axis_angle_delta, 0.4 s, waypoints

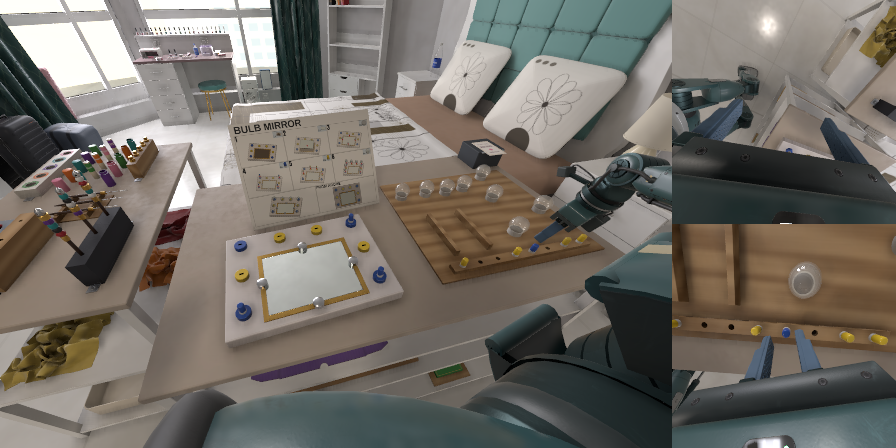R 280 -706 888, 25 1 -97, 6 -100 1, 31. L 311 322 1086, 1 0 -100, 100 7 1, 110. Base. Head -26 42. Camera 104 -37 1330, 67 -33 -67, -44 -90 0

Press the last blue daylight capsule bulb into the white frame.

right position: -0.2 -0.4 -0.4; rotation: -0.95 0.26 -0.17 0.3; gripper: 3.0
left position: 0.0 0.0 0.0; rotation: -0.99 -0.12 -0.03 0.7
base: 0.0 0.0 0.0
